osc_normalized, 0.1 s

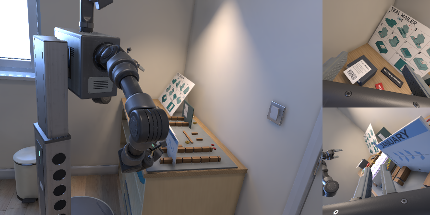R 260 -353 133, 82 57 1, 47 -67 -58, 18. L 584 341 321, 85 20 -49, 24 -97 2, 110. Base. Camera -417 -1123 652, 62 71 -33, 77 -62 12

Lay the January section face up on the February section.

[0.018, -0.122, 0.011, -0.128, -0.048, 0.129, 0.68, 0.000, 0.000, 0.000, 0.000, 0.000, 0.000, -1.00, 0.000, 0.000, 0.000]
